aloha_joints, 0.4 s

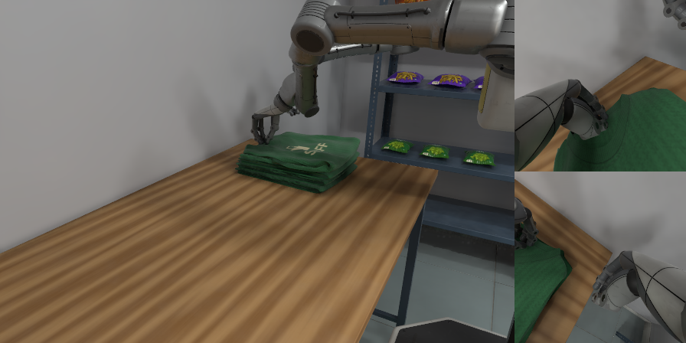R joints 72 49 -73 81 73 -70 48, 754 -250 147, -34 0 -94, 94 0 -34, 5, tips 17 40 134, 24 61 135, 6 61 135, -11 61 131. L joints 94 18 -120 78 49 -46 112, 767 -47 82, 8 0 -100, -100 0 -8, 0, tips 17 -44 133, 24 -58 135, 7 -58 134, -11 -53 132. Torso joints 749. Base. Camera 104 1099 475, 48 -80 -36, -86 -52 0
[1.640, 0.322, -2.091, 1.359, 0.847, -0.802, 1.962, 0.00, 0.017, -0.044, 0.133, 0.024, -0.058, 0.135, 0.007, -0.058, 0.134, -0.011, -0.053, 0.132, 1.260, 0.862, -1.274, 1.411, 1.276, -1.225, 0.844, 0.04, 0.017, 0.040, 0.134, 0.024, 0.061, 0.135, 0.006, 0.061, 0.135, -0.011, 0.061, 0.131, 0.749, 0.000, 0.000, 0.000]

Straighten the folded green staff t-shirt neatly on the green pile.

[1.710, 0.339, -2.095, 1.368, 1.034, -0.761, 1.834, 0.07, 0.016, -0.038, 0.134, 0.024, -0.063, 0.136, 0.007, -0.063, 0.135, -0.011, -0.063, 0.132, 1.263, 0.849, -1.276, 1.405, 1.274, -1.227, 0.847, 0.09, 0.016, 0.037, 0.134, 0.024, 0.063, 0.135, 0.006, 0.064, 0.135, -0.011, 0.064, 0.131, 0.749, 0.000, 0.000, 0.000]
